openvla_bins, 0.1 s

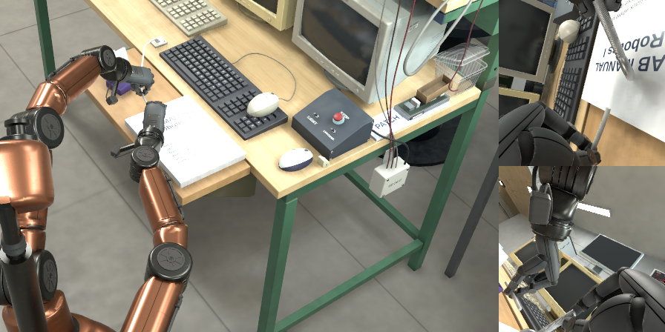R -242 -142 1957, 4 -18 98, 12 -98 -19, 0, tips 13 31 104, 13 48 106, 6 37 57, -8 35 51. L -291 -201 2073, -10 40 91, -95 24 -20, 0, tips 12 -33 105, 14 -42 105, 5 -36 54, -8 -34 49. Camera 1399, 8 -70 -71

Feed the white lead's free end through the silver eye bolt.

128 128 128 128 128 128 0 128 127 128 128 128 128 128 128 130 128 128 128 130 130 126 127 130 129 0 128 128 128 128 128 128 128 128 128 128 128 128
